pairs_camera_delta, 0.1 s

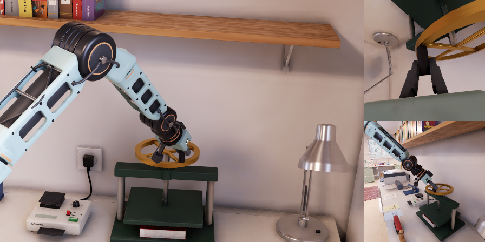R 9 96 1791, 31 47 83, -87 -22 45, 19. Camera 1767, 5 -93 -36

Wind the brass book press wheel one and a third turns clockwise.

position x=-27 y=+4 z=-6 rotation rx=-0.1 ry=+0.0 rz=-0.1 grip=-19
